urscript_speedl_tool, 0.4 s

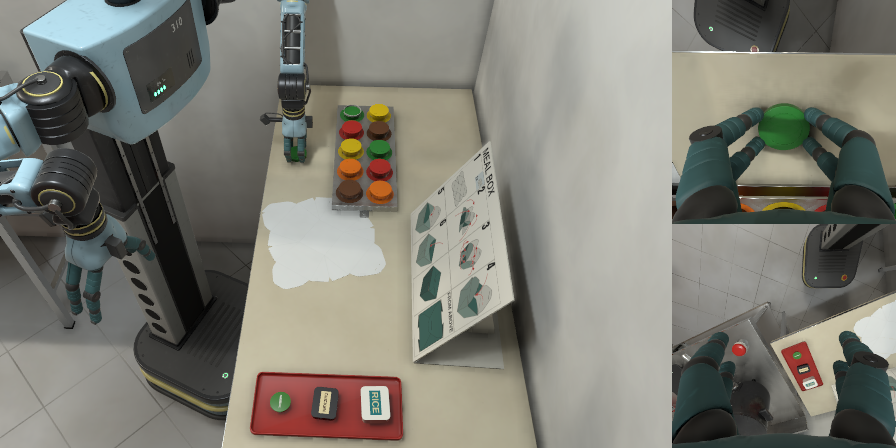R -351 761 525, 0 100 0, 44 0 90, 112, tips 19 -66 131, 19 66 131, -19 66 131, -19 -66 131. L -109 1116 1210, 0 100 0, 4 0 100, 41, tips 19 29 131, 19 -29 131, -19 -30 131, -19 30 131. Base. Camera 1134, 0 76 64, 100 0 0

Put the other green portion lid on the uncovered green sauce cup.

speedl(in_tool([0.000, 0.000, 0.000, 0.00, 0.00, 0.00]), a=5) # right
rq_move(0) # right
set_thumb([0.000, 0.000, 0.000]) # right
set_index([0.000, 0.000, 0.000]) # right
set_middle([0.000, 0.000, 0.000]) # right
set_ring([0.000, 0.000, 0.000]) # right
speedl(in_tool([-0.063, 0.058, -0.133, 0.00, 0.00, 0.00]), a=5) # left
rq_move(195) # left
set_thumb([0.000, 0.000, 0.000]) # left
set_index([0.000, 0.000, 0.000]) # left
set_middle([0.000, 0.000, 0.000]) # left
set_ring([0.000, 0.000, 0.000]) # left
set_base([0.000, 0.000, 0.000])
